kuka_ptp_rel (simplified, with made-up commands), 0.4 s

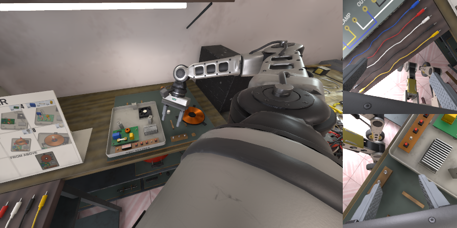R joints 79 92 -95 115 110 -70 96, 305 -338 895, -6 43 -90, 99 15 0, 65. L joints -29 129 35 107 122 -80 35, 403 295 1081, 0 0 -100, 0 -100 0, 110. Torso joints 410. Base. Head -52 45. Camera 90 -64 1286, 44 -56 -71, -79 -62 0

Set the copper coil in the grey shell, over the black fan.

R: PTP_REL {A1 1.75, A2 15.52, A3 -8.40, A4 -13.45, A5 20.17, A6 1.42, A7 -16.21}
L: PTP_REL {A1 -0.03, A2 0.04, A3 0.02, A4 -0.05, A5 0.03, A6 -0.01, A7 -0.02}
